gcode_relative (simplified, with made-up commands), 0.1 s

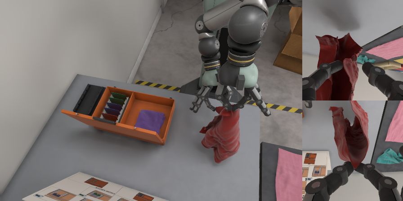R 664 15 377, 25 10 -96, -13 99 7, 0, tips 0 -6 146, 23 77 145, 0 8 148, -23 89 140. L 546 0 189, 62 36 -70, -50 87 0, 29, tips 0 24 145, 23 -103 129, 0 -23 147, -23 -102 129. Base. Camera 1020 -73 896, -51 -23 -83, -29 95 -9

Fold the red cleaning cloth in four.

T2 G91 G1 X0.0 Y0.0 Z0.0 A0.0 B0.0 C0.0 S29.3
